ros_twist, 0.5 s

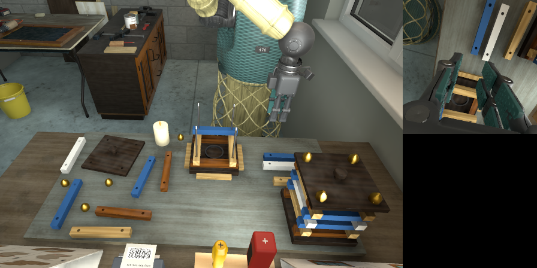R 605 21 1041, -1 0 -100, 100 5 -1, 33. Base. Camera 1261 -151 1514, -74 -8 -67, -11 99 0

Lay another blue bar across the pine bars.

twist: {linear: {x: 0.014, y: 0.100, z: -0.190}, angular: {x: 0.00, y: 0.00, z: 0.00}}
gripper: {position: 0.033}
cmd_vel: {linear: {x: 0.000, y: 0.000}, angular: {z: 0.000}}
